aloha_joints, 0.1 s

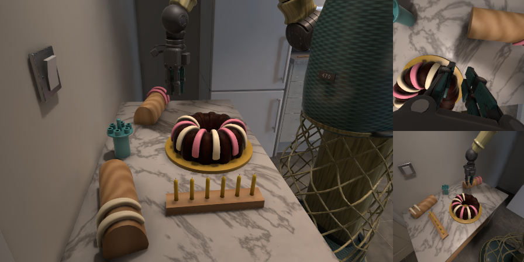R joints 152 14 2 120 -25 -34 65, 632 -285 168, 1 0 -100, -75 -66 -1, 26. Torso joints 662. Base. Camera 1012 528 462, -45 -77 -46, -87 49 2
[2.653, 0.249, 0.033, 2.093, -0.441, -0.587, 1.131, 0.23, 0.662, 0.000, 0.000, 0.000]

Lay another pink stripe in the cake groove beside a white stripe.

[2.670, 0.327, -0.034, 2.076, -0.504, -0.618, 1.041, 0.23, 0.663, 0.000, 0.000, 0.000]
